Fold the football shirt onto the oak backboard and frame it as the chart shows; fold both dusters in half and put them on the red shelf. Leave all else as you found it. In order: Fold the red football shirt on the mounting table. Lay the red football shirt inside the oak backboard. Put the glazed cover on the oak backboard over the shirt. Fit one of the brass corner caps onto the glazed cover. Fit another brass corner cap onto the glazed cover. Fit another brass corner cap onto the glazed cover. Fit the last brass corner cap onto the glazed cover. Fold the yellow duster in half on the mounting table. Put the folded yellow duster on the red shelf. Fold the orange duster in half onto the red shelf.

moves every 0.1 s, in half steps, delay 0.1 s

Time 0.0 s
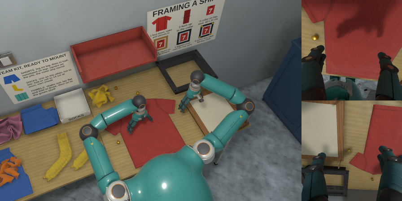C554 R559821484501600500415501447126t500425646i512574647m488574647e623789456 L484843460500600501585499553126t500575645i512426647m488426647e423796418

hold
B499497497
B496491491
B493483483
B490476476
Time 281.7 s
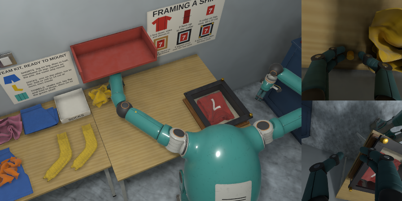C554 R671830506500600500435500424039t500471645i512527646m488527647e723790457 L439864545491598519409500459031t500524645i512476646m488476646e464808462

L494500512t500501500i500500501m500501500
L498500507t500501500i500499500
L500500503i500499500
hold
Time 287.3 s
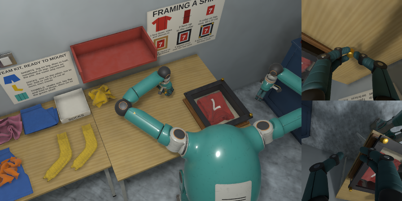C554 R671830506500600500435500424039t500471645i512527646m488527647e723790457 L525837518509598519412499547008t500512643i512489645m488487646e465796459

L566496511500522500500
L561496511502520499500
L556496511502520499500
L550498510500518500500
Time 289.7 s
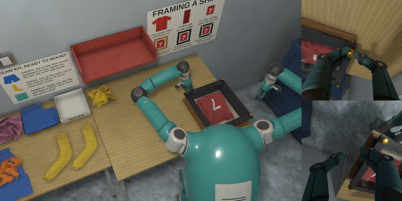C554 R671830506500600500435500424039t500471645i512527646m488527647e723790457 L557840525520598507437507577008t500512643i512489645m488487646e484801482

hold
L500500500500500500500
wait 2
L500502500
L500508500
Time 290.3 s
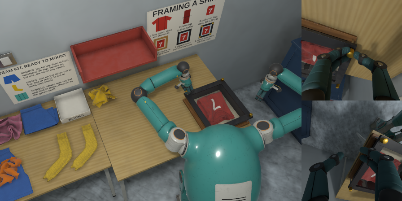C554 R671830506500600500435500424039t500471645i512527646m488527647e723790457 L557841524520598507437507577008t500512643i512489645m488487646e484802482

L498512501
L498512501
L500512500
L500512500
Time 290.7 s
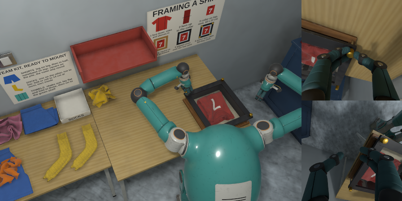C554 R671830506500600500435500424039t500471645i512527646m488527647e723790457 L557844525520598507437507577007t500512643i512489645m488487646e483803482

L500512500i500510496m500515494
L500512500t500485493i500512495m500516493
Lt500482492i500514495m500518492
Lt500481491i500515494m500519491
hold
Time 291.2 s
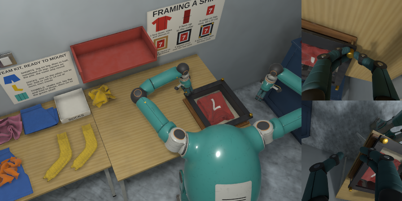C554 R671830506500600500435500424039t500471645i512527646m488527647e723790457 L557844525520598507437507577007t500511643i512489645m488487645e483803482

L500512500
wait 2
L500516500
L500522500
L500526500
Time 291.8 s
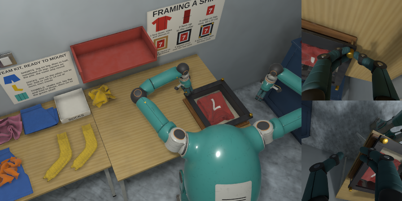C554 R671830506500600500435500424039t500471645i512527646m488527647e723790457 L557844525520598508437507577007t500511643i512489645m488487645e483803482

L500528500t500481490m500517493
L500530500
L500530500
L500532500
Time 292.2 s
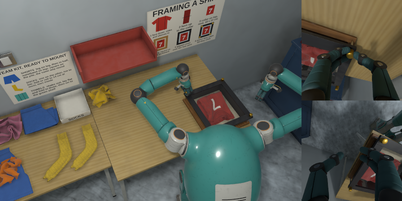C554 R671830506500600500435500424039t500471645i512527646m488527647e723790457 L557845525520598508437507577006t500511643i512489645m488486645e483804482

hold
L500534500
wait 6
L502530499
L500526500
L500522500
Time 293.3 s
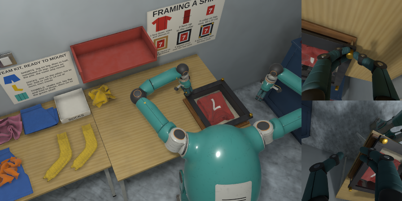C554 R671830506500600500435500424039t500471645i512527646m488527647e723790457 L557845525521598508437507577006t500510642i512489645m488486645e483804482

L502518499
L502514499
L501510502
L501508502
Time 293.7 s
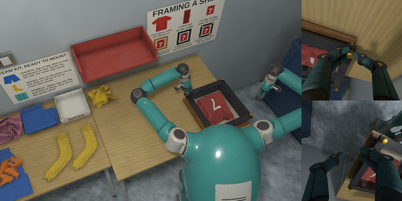C554 R671830506500600500435500424039t500471645i512527646m488527647e723790457 L557845525520598508437507577006t500510642i512489645m488486645e483804482

L502504499
L502500499
L500498500
L500498500
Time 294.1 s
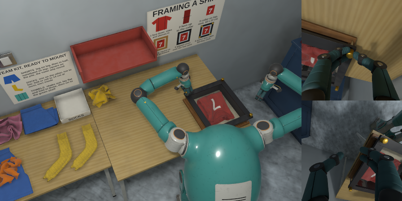C554 R671830506500600500435500424039t500471645i512527646m488527647e723790457 L557844525520598507437507577006t500510642i512489645m488486646e483803482

Lt500487494i500511495m500515494
Lt500489495i500510496m500513495
L500498500t500488495
hold
hold
L500498500
L500496500
Lt500486493i500511495m500514494
L500496500t500484492i500513494m500516493
Lt500482490i500515493m500518492
Lt500481490m500519492
Lt500480490i500516493
hold
hold
L500500500
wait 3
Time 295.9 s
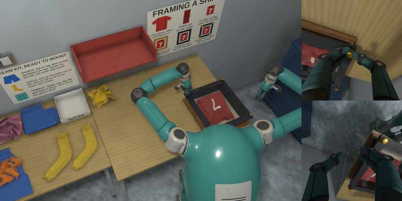C554 R671830506500600500435500424039t500471645i512527646m488527647e723790457 L557844525520598507437507577006t500510643i512489646m488485646e483803482

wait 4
Lt500486493i500512495m500514494
L500498500t500496499i500503499m500504499
Lt500501500i500499500m500499500
Lt500502500i500498500m500498500
hold
hold
Lt500502500i500497500m500498500
Lt500503500m500497500
Lt500502500
Lt500502500i500498500m500500499
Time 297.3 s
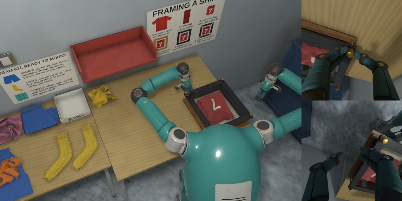C554 R671830506500600500435500424039t500471645i512527646m488527647e723790457 L557844525520598507437507577016t500515644i512484646m488481647e483803482

Lt500506501i500495500m500498500
Lt500506501
Lt500506501
Li500498500
L500494500t500504500i500497500m500497500
